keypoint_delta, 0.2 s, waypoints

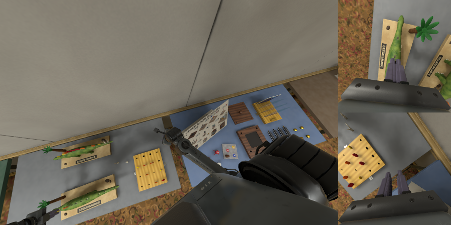R -36 806 117, -29 96 5, 19 0 98, 18. L -655 811 -302, 0 100 0, -34 0 94, 3. Base. Camera 995, 0 93 36, 100 0 0

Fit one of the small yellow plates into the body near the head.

R500500499501501502501500502 L499525501502500494499500503 B500500500
